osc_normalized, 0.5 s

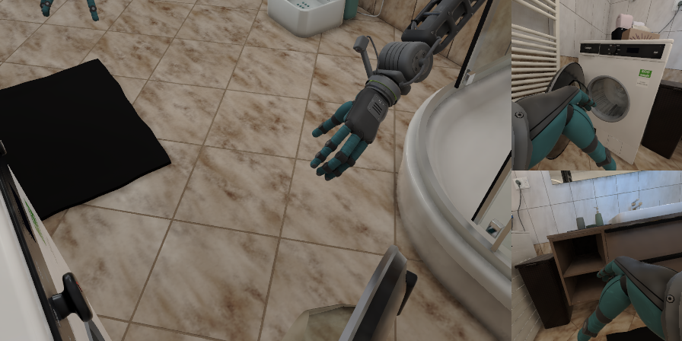R 184 -404 647, 71 27 -65, 53 -81 25, 96, tips 15 -12 123, 21 106 124, 4 106 125, -13 107 122. L 385 325 641, 39 -60 -70, -92 -31 -24, 96, tips 15 12 123, 21 -106 124, 4 -106 125, -13 -107 122. Camera 960 466 1207, -62 -29 -73, -41 91 -1

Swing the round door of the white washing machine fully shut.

[0.000, 0.000, 0.000, 0.000, 0.000, 0.000, -1.00, 0.000, 0.000, 0.000, 0.000, 0.000, 0.000, 0.000, 0.000, 0.000, 0.000, 0.000, 0.000, 0.081, 0.693, -0.094, 0.144, -0.096, 0.014, -1.00, 0.000, 0.000, 0.000, 0.000, 0.000, 0.000, 0.000, 0.000, 0.000, 0.000, 0.000, 0.000]
